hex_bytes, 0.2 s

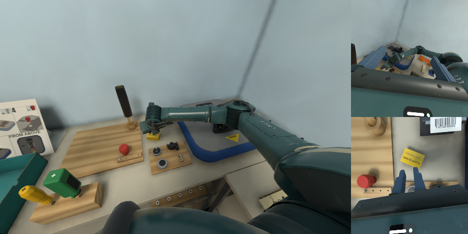R -124 456 446, -21 87 45, 90 -1 44, 20. L -317 38 166, 82 7 57, 57 -15 -80, 110. Base. Head -21 39. Camera 569, 0 63 78, 100 0 0

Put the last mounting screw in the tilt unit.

6F35917DD844802780D28800800800800800800000800800800800800
